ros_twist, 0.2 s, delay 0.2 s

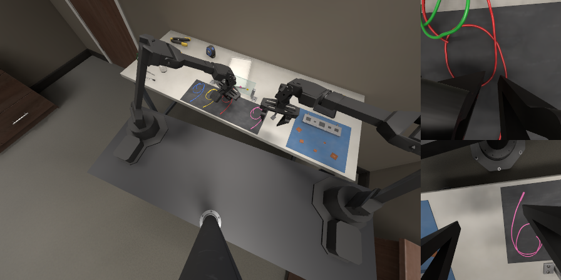R 286 -101 124, -5 -1 -100, -2 100 -1, 66. L 421 143 28, 17 -6 -98, -44 -90 -2, 15. Camera -151 23 682, 39 16 -91, 38 -92 0

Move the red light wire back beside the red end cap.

right_twist: {linear: {x: 0.000, y: 0.000, z: 0.000}, angular: {x: 0.00, y: 0.00, z: 0.00}}
right_gripper: {position: 0.066}
left_twist: {linear: {x: -0.001, y: -0.012, z: -0.013}, angular: {x: -0.03, y: 0.00, z: 0.01}}
left_gripper: {position: 0.000}
